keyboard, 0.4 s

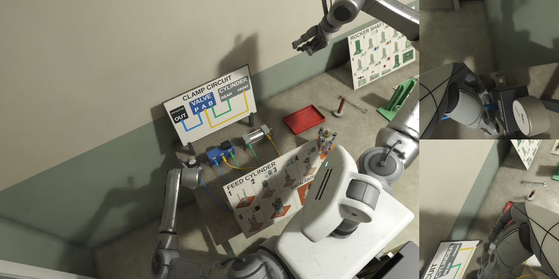R 214 648 812, -81 58 7, 54 71 45, 12, tips 16 30 122, 18 71 123, 7 47 80, -11 43 71. L -259 1135 584, 30 60 74, 62 -71 33, 0, tips 18 -38 121, 20 -61 121, 7 -48 68, -11 -47 60. Base. Camera 1990, -14 82 56, 99 17 0

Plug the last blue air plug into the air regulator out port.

R> w1 L> d3 s6 x1
